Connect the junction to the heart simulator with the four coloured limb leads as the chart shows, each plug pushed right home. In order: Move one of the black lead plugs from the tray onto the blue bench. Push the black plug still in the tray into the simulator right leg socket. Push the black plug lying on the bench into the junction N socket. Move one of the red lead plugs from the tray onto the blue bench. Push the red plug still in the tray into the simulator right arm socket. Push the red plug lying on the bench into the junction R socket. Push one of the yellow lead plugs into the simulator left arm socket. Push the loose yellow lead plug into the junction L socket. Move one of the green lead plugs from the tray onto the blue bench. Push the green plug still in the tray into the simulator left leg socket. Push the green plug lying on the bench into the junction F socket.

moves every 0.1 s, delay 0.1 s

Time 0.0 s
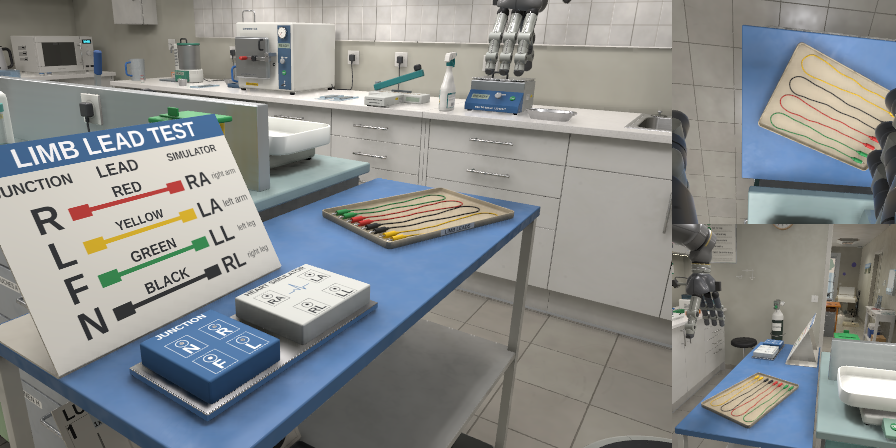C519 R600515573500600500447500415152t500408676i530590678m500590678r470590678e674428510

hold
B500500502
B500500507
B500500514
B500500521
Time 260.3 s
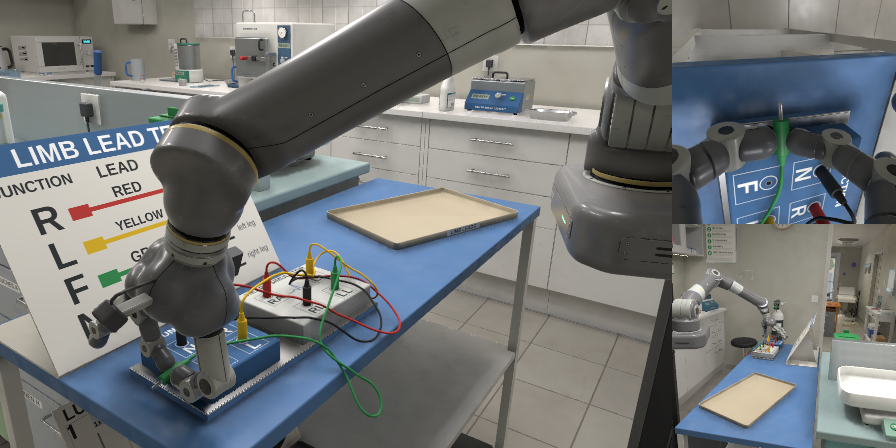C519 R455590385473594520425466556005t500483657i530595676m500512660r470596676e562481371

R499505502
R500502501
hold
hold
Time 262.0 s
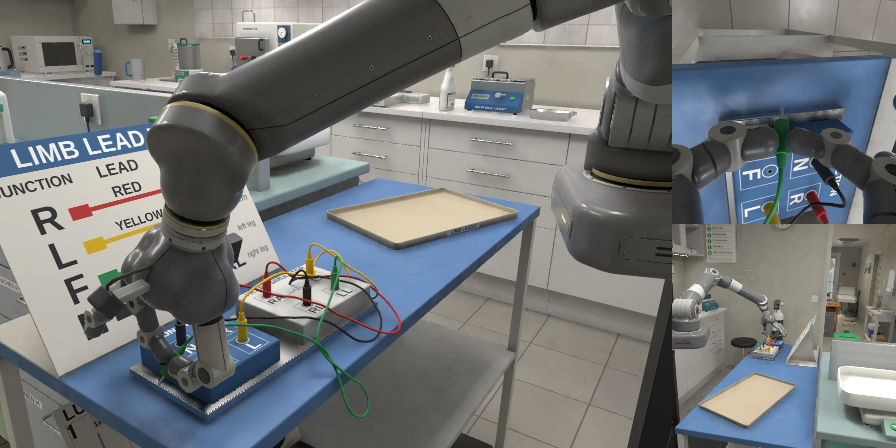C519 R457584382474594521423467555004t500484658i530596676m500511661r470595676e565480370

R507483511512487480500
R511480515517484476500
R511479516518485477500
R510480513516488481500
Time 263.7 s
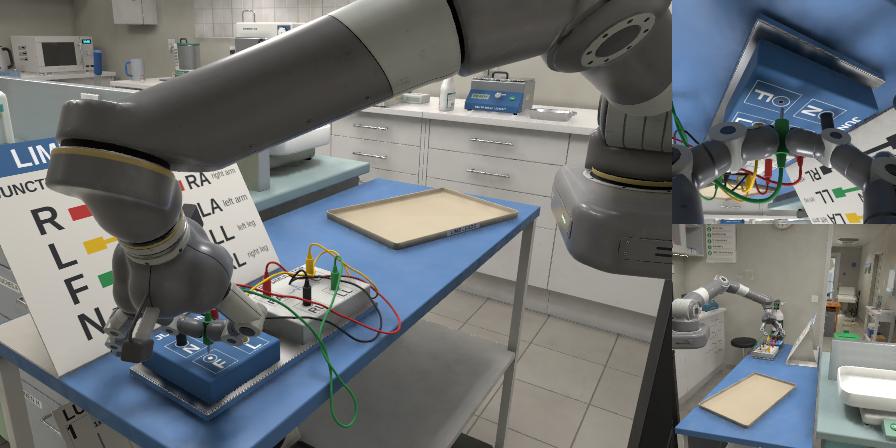C519 R464581392507584553402496519004t500484658i530595676m500511661r470595676e551491374

R500503498505500498500
R500503499505500498500
R500503500
R500504500
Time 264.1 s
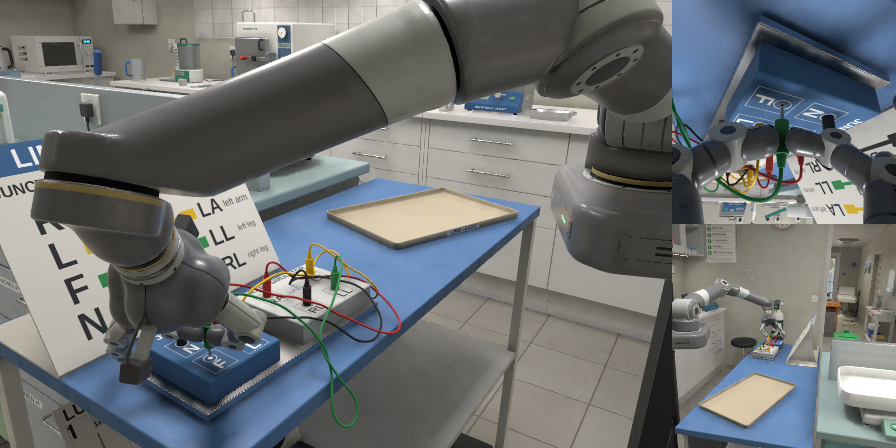C519 R464582391509580559402497518004t500484658i530595676m500511661r470595676e550496373

R500505500
R500505500
hold
hold
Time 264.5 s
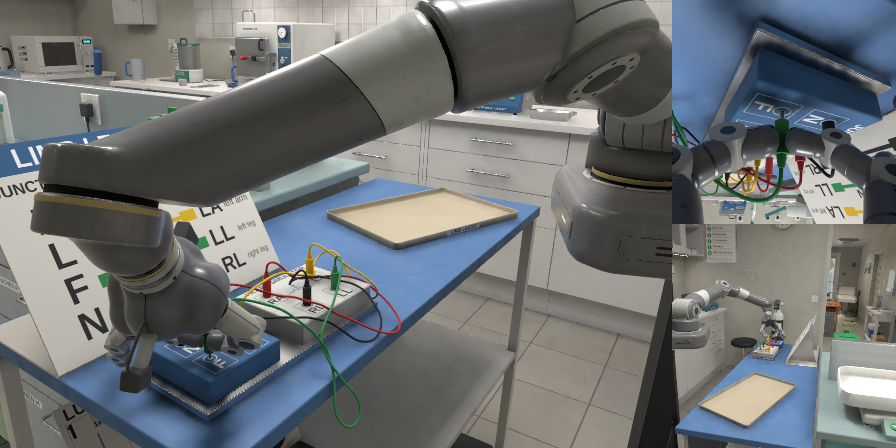C519 R464584391509580560402497518004t500484658i530595676m500511661r470595676e549498373

R500504500
R500507500
R500509500
R501509500e501507497
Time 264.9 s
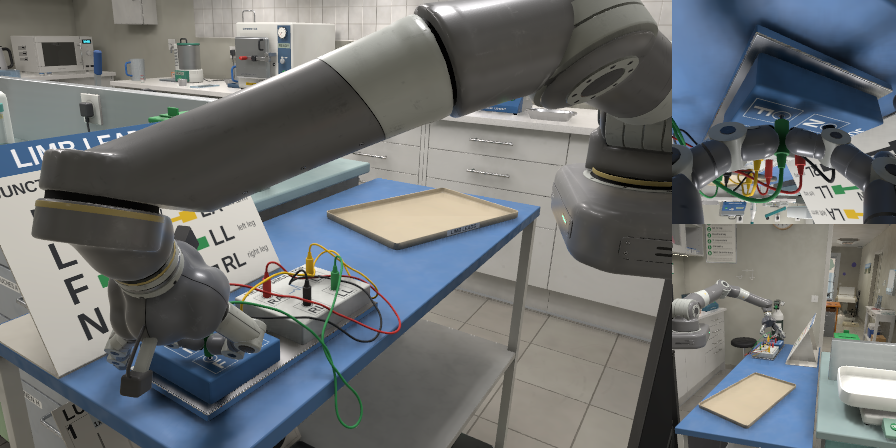C519 R464585391509580560402497518004t500484658i530595676m500511661r470595676e549498373

R501510500
R501510500
R500509500
hold
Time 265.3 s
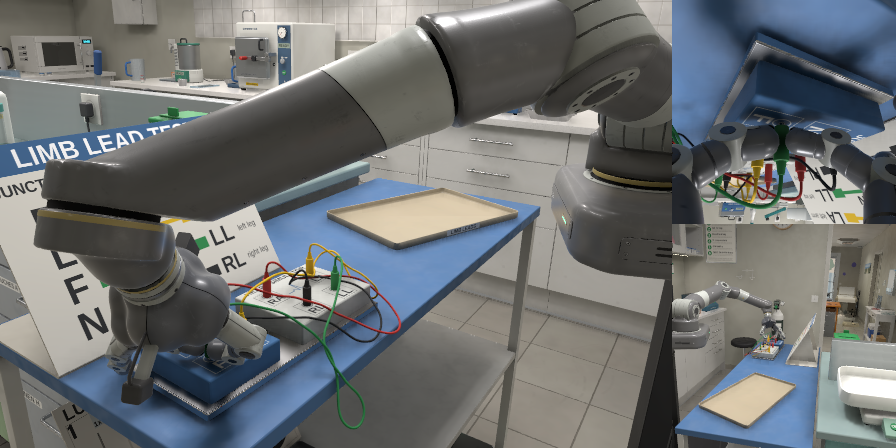C519 R464586391509580560402497518004t500484658i530595676m500511661r470595676e549500373

hold
hold
R501504501
R501505500
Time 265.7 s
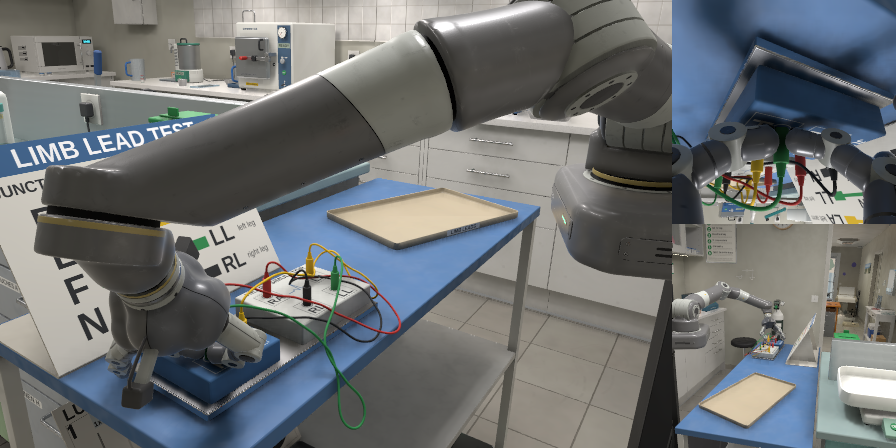C519 R464588391509580559402497518004t500484658i530595676m500511661r470595676e549501373

R501505500
hold
hold
R501502500t500507495m500487493
R501500500t500500499m500499500
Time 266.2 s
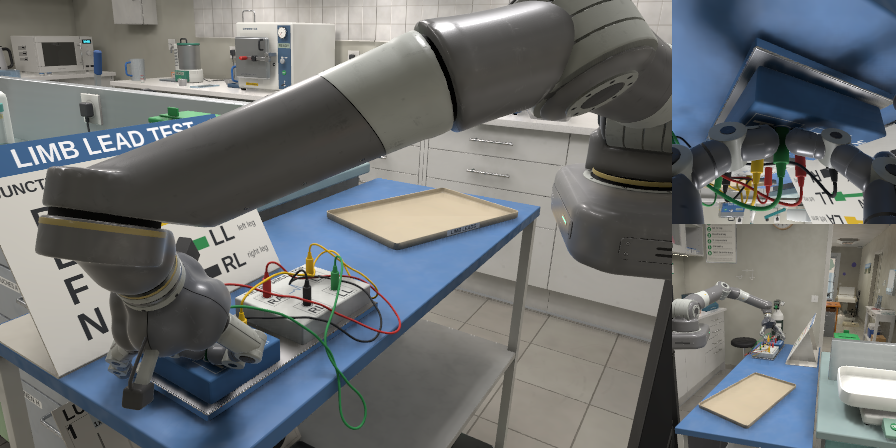C519 R464588391509580559402497518004t500484658i530595676m500511661r470595676e549501373

R501498501t500498500m500501500
R501496501t500497500m500503500
R500496501t500495500m500504500
R500498500t500492500i500508496m500510499r500508496
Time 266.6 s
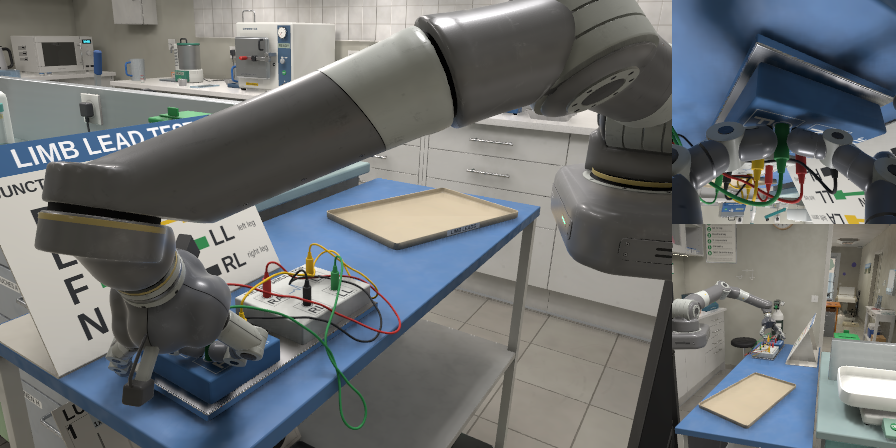C519 R464587391509580559402497518008t500482658i530595676m500513661r470595676e549500373

Ri500518490r500517491
Rt500496500i500520488r500517490
Ri500518488r500515490
Ri500512491r500511491
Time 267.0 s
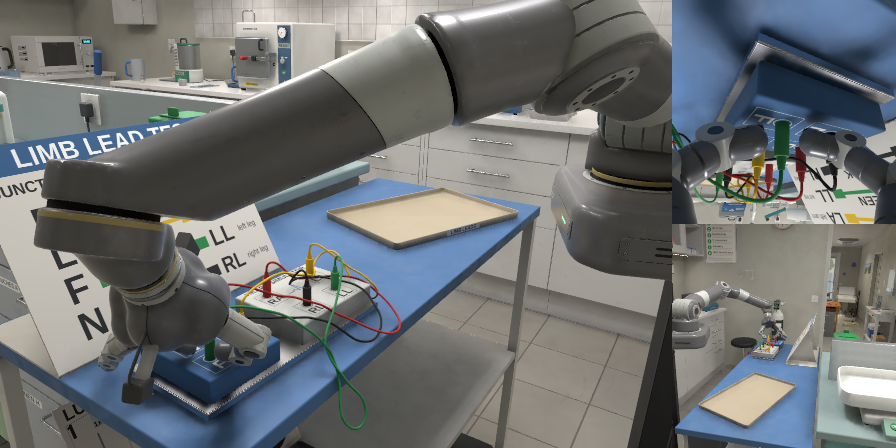C519 R464586391509580559402497518023t500475658i530613666m500522660r470611668e549500373

Ri500508494r500511491
Ri500504496
R500499500t500496500i500502498m500504500r500505496
R500493499t500488501i500503497m500512500
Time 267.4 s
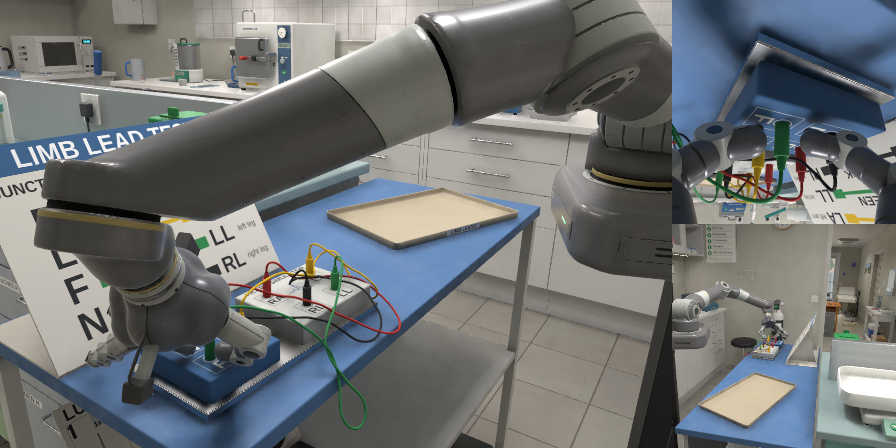C519 R464586391509580559402497518025t500475658i530622660m500523660r470623658e549500373

R500484498t500485507i500503497m500520513
R500473497t500482516i500505496m500515515
R501466497
R507464501497500501500i500503497m500505506
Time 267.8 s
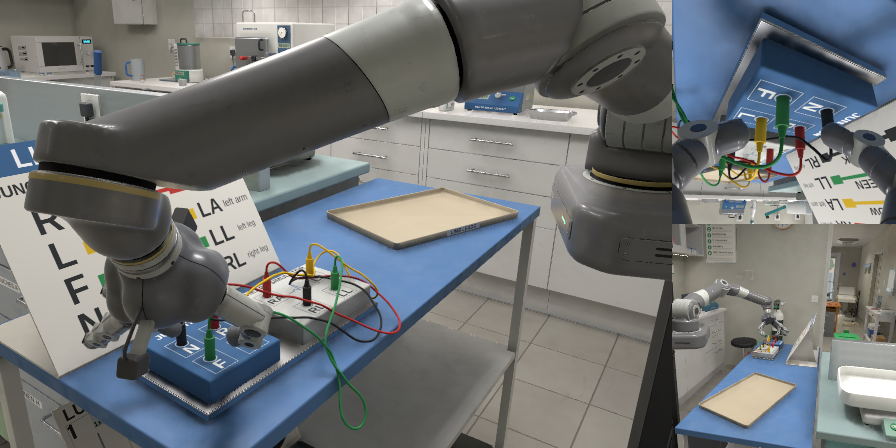C519 R464578390508580559402497518061t500458669i530623659m500542673r470625657e550496373

R517468508494500501500
R527471515491500501500t500497502
R532476520489501501500t500501499e535449507
R535477523487501502500t500501499e538449511
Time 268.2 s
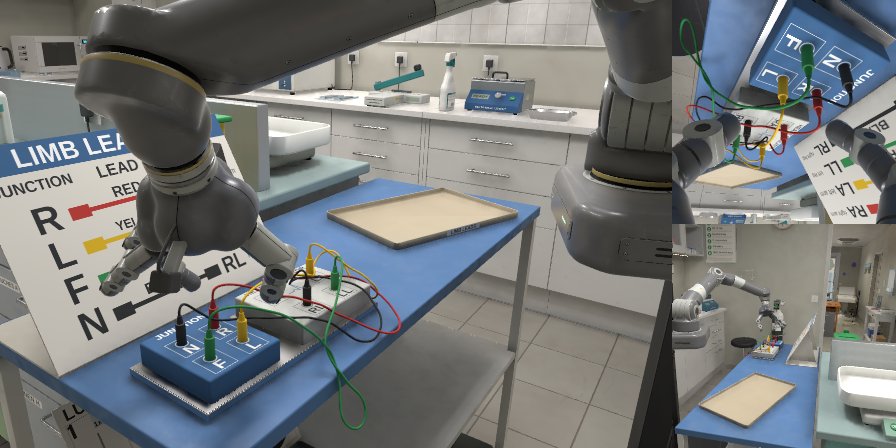C519 R473564394507586550402497518072t500451676i530625657m500546677r470625657e559479375

R536477523486501502500e537448520
R535476523485501502500e534447530
R533477522484500502500e531450538
R532478521484500502500
